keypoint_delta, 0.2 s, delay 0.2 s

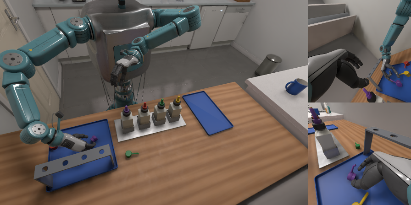R -245 667 324, 24 79 56, 80 16 -58, 22, tips 15 21 124, 15 72 125, 6 43 73. L -120 441 493, -22 77 -60, 26 64 72, 46, tips 15 -16 124, 23 -77 125, 6 -77 126. Base. Camera 710, 7 75 66, 100 -10 0

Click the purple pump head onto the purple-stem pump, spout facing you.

R540456552441547414447544406t500500500i500500500m500500500 L500500500499497497501503504t500500500i500500500 B500500500
